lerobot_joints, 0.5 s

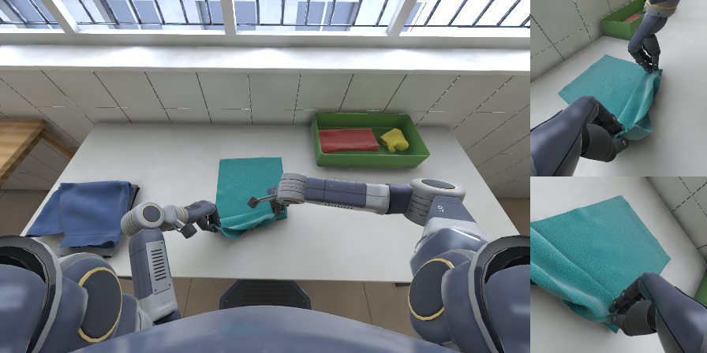R joints 33 55 -109 102 35 -72 63, 368 -41 831, -30 -9 -95, 90 30 -31, 0, tips 12 38 125, 22 52 126, 4 52 126, -12 46 120, -28 49 109. L joints 19 -16 2 117 36 -90 -37, 302 160 857, -23 -26 -94, -88 46 9, 0, tips 16 -38 125, 21 -50 126, 2 -48 126, -13 -47 122, -27 -49 109. Torso joints 640. Base. Head 0 58. Camera 101 0 1487, 53 0 -85, 0 -100 0
{"right_j1.pos": 33.5, "right_j2.pos": 55.2, "right_j3.pos": -108.8, "right_j4.pos": 101.6, "right_j5.pos": 35.1, "right_j6.pos": -72.3, "right_j7.pos": 62.6, "right_grip.pos": 0, "right_thumb_x.pos": 12.0, "right_thumb_y.pos": 38.2, "right_thumb_z.pos": 125.1, "right_index_x.pos": 22.2, "right_index_y.pos": 51.8, "right_index_z.pos": 126.1, "right_middle_x.pos": 3.7, "right_middle_y.pos": 52.0, "right_middle_z.pos": 125.9, "right_ring_x.pos": -12.1, "right_ring_y.pos": 46.4, "right_ring_z.pos": 120.1, "right_little_x.pos": -27.8, "right_little_y.pos": 49.0, "right_little_z.pos": 108.9, "left_j1.pos": 18.6, "left_j2.pos": -16.4, "left_j3.pos": 2.4, "left_j4.pos": 117.5, "left_j5.pos": 36.0, "left_j6.pos": -90.1, "left_j7.pos": -37.2, "left_grip.pos": 0, "left_thumb_x.pos": 16.0, "left_thumb_y.pos": -37.6, "left_thumb_z.pos": 124.6, "left_index_x.pos": 21.2, "left_index_y.pos": -49.9, "left_index_z.pos": 125.5, "left_middle_x.pos": 1.9, "left_middle_y.pos": -48.0, "left_middle_z.pos": 126.3, "left_ring_x.pos": -12.7, "left_ring_y.pos": -47.2, "left_ring_z.pos": 121.8, "left_little_x.pos": -27.1, "left_little_y.pos": -49.2, "left_little_z.pos": 108.7, "t1.pos": 640.4, "forward.pos": 0.0, "left.pos": 0.0, "turn_left.pos": 0.0, "pan.pos": 0.0, "tilt.pos": 57.9}

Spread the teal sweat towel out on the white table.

{"right_j1.pos": 29.2, "right_j2.pos": 58.2, "right_j3.pos": -103.3, "right_j4.pos": 93.1, "right_j5.pos": 42.0, "right_j6.pos": -70.4, "right_j7.pos": 57.3, "right_grip.pos": 0, "right_thumb_x.pos": 19.1, "right_thumb_y.pos": 74.8, "right_thumb_z.pos": 106.8, "right_index_x.pos": 18.8, "right_index_y.pos": 31.0, "right_index_z.pos": 116.1, "right_middle_x.pos": 4.7, "right_middle_y.pos": 41.8, "right_middle_z.pos": 120.3, "right_ring_x.pos": -11.8, "right_ring_y.pos": 45.9, "right_ring_z.pos": 119.4, "right_little_x.pos": -27.7, "right_little_y.pos": 48.9, "right_little_z.pos": 108.9, "left_j1.pos": 16.9, "left_j2.pos": -7.5, "left_j3.pos": -0.2, "left_j4.pos": 114.3, "left_j5.pos": 33.0, "left_j6.pos": -92.4, "left_j7.pos": -28.8, "left_grip.pos": 0, "left_thumb_x.pos": 19.4, "left_thumb_y.pos": -70.8, "left_thumb_z.pos": 108.4, "left_index_x.pos": 18.9, "left_index_y.pos": -30.4, "left_index_z.pos": 116.5, "left_middle_x.pos": 5.2, "left_middle_y.pos": -37.4, "left_middle_z.pos": 120.4, "left_ring_x.pos": -12.7, "left_ring_y.pos": -47.2, "left_ring_z.pos": 121.8, "left_little_x.pos": -27.1, "left_little_y.pos": -49.2, "left_little_z.pos": 108.7, "t1.pos": 640.3, "forward.pos": 0.0, "left.pos": -0.2, "turn_left.pos": 0.0, "pan.pos": 0.0, "tilt.pos": 57.9}
